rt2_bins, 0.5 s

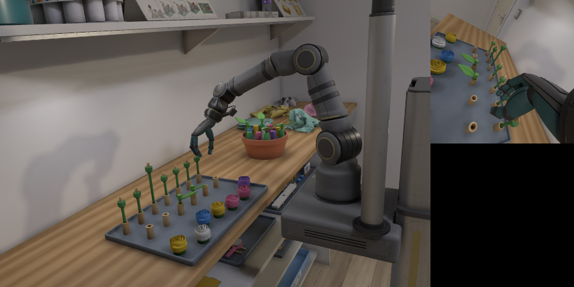R 479 88 141, -13 11 -99, 62 78 0, 23, tips 12 22 105, 20 57 105, 5 57 105. Base. Camera -167 1029 524, 51 -81 -30, -85 -51 -8

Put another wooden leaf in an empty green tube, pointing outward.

0 117 193 118 132 136 161 184 128 128 128 128 128 128 128 128 128 128 128 128
